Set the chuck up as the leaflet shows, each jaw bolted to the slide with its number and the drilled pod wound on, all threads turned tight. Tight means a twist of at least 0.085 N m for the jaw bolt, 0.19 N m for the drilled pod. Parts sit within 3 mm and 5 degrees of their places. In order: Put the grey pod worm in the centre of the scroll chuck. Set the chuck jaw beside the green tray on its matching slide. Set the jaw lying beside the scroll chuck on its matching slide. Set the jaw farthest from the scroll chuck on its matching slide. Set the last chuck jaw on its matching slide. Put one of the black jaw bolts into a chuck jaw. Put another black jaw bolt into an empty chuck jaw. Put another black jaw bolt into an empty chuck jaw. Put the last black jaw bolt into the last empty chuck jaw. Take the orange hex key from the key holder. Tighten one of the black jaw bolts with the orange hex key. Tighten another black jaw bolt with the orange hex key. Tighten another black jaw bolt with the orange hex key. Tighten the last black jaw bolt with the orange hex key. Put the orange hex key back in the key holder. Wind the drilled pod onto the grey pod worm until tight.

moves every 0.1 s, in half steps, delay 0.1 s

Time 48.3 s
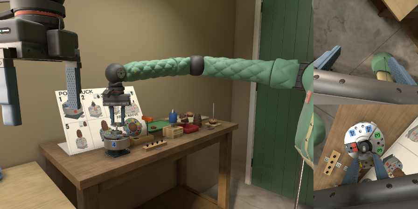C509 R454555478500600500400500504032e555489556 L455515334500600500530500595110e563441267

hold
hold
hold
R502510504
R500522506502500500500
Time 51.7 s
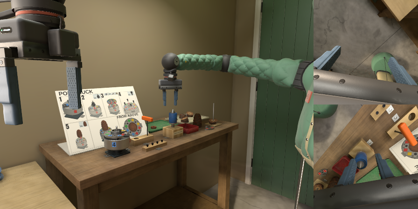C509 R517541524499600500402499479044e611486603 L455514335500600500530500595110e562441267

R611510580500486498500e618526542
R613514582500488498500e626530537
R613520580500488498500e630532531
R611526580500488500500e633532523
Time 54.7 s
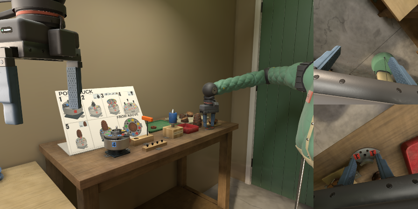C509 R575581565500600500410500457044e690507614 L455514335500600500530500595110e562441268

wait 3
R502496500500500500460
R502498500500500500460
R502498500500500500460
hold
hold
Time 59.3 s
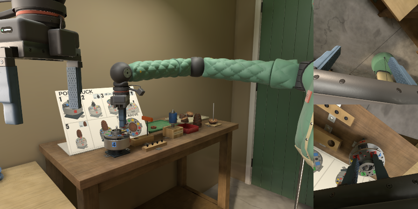C509 R461554471500600500496500400032e555491556 L455514335500600500530500595110e563440267

hold
hold
R504496506
R504496508
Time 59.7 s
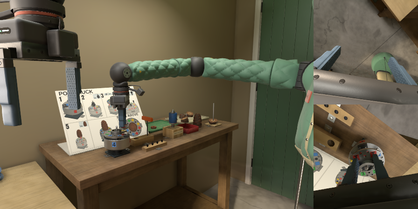C509 R461554471500600500496500400032e555491556 L455515334500600500530500595110e563440267

hold
hold
R502496500
hold
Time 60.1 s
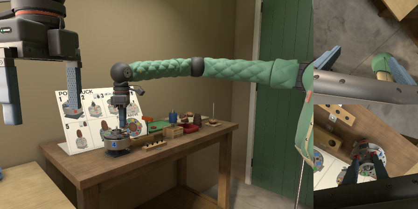C509 R461554472500600500496500400032e556491557 L455514334500600500530500595110e563440267

R504506500
R504520502
R504526502
R502524502
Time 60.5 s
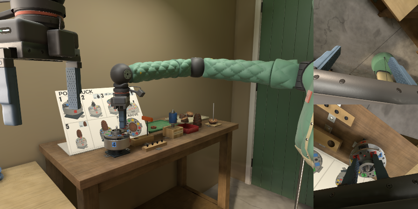C509 R461556472500600500496500400032e555492557 L455515334500600500530500595110e563440267

R502518502
R500512502
R500508500
R502506500
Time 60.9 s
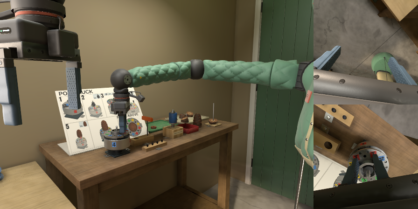C509 R461561472500600500496500400032e555495557 L455515334500600500530500595110e563440267

R504502500
R504500500498500500500
hold
hold
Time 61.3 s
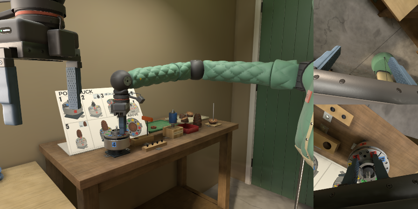C509 R461562472500600500496500400032e555496557 L455514334500600500530500595110e563440267

R502500500500500500510
hold
hold
hold
R504490502
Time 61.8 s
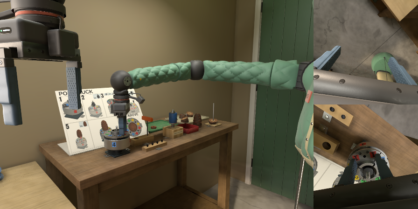C509 R460562472500600500496500400042e555496556 L455515334500600500530500595110e563440267

R504472504
R514458507500502500500
R543464514500512500500
R573486522500520500500
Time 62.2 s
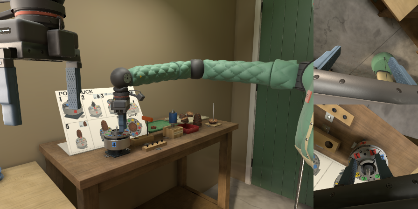C509 R461558472500600500496500400042e556494557 L455515334500600500530500595110e563440267

R592510529500524500500
R592528529500524500500e541512552
R582538526500524498500e534516542
R563540519500518498500
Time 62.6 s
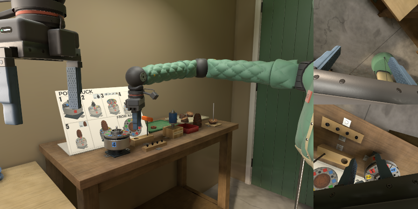C509 R477559477499600500480500402042e565493569 L455514335500600500530500595110e563440267

R541536512500512498500
R520524507
R508510504
R504500502
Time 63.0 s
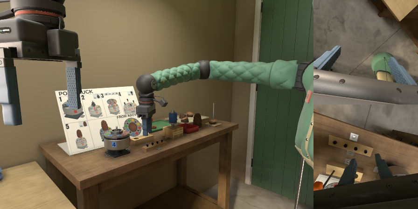C509 R486567480500600500471500404042e570496574 L455515334500600500530500596110e563441267

hold
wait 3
R502498500
hold
hold
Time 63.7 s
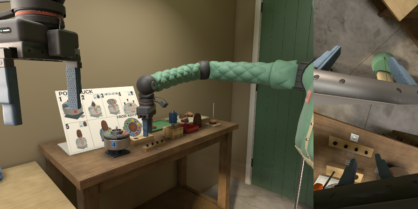C509 R486567480501600500471500404042e570496574 L455515334500600500530500595110e563441267

R502496500
hold
R502498500500500502477
R504510502
R504524502
R504534502
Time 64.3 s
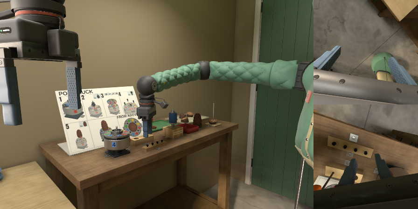C509 R487569480500600500471500404031e569496574 L455514334500600500530500595110e563440267

R502536500
R502534500
R502532500
R502524502
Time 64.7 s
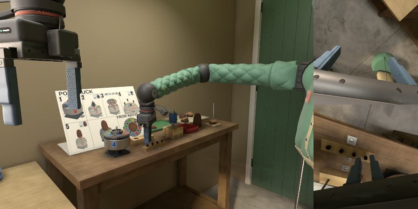C509 R486577479500600500472500404019e569501574 L455515334500600500530500595110e563441267

R504516502
R504508502
hold
hold
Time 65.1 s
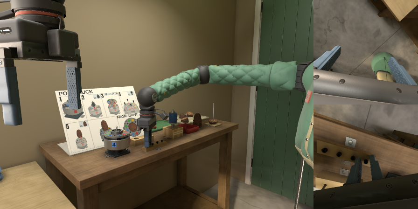C509 R487580479500600500472500404019e569503574 L455514334500600500530500595110e563441267

hold
R502496500500502500480
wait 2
R502498502
R502492502
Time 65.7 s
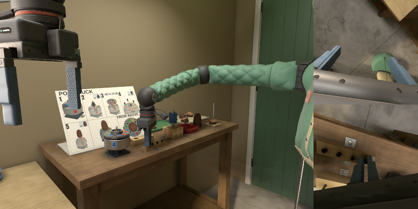C509 R487580479500600500471500404009e569503574 L455514334500600500530500595110e563441267

R502476502
R498454500498498500500
R486430495500494500500e487468485
R467414488500488500500
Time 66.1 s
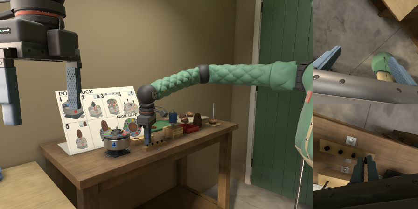C509 R486576479500600500471500404009e569501574 L455515334500600500530500595110e563441267

R443406479500482500500
R429418476500476500500
R420432474500474500500
R429454478500476502500
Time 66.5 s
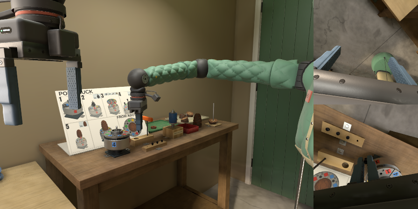C509 R476559476500600500483500402009e563493567 L455515334500600500530500595110e563440267

R451480485500484502500
R473498491500490502500
R490502499
hold
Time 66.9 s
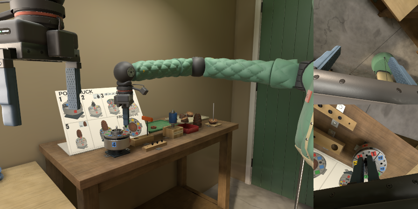C509 R464554472500600500495500400009e557491559 L455515334500600500530500595110e563440267

hold
hold
R504510500
R504522500
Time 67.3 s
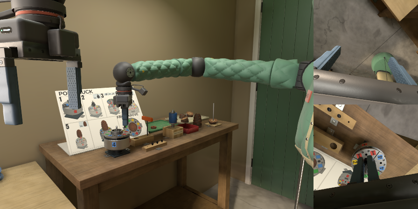C509 R463554472500600500496500400009e557491558 L455514334500600500530500595110e563440267

R504526500
R502520500
R502516502
R504512502
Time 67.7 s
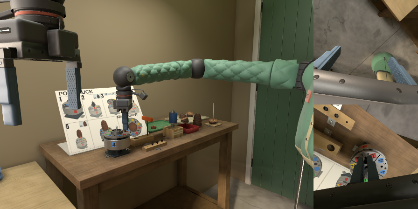C509 R463559472500600500496500400009e556494558 L455515334500600500530500595110e563440267

R504508502
R502506500
R502504500
hold
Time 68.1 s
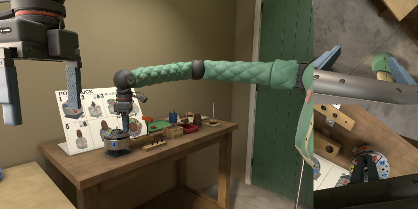C509 R464561472500600500496500400009e556495558 L455514335500600500530500595110e563440267

hold
R502498500500500500510
hold
hold
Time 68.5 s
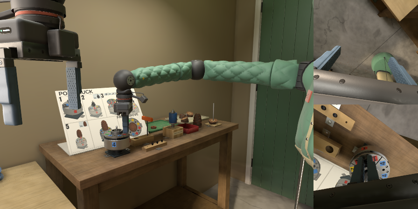C509 R464562472500600500496500400017e556495558 L455515334500600500530500595110e563440267

hold
R504488502
R504472502
R521464509498514500500
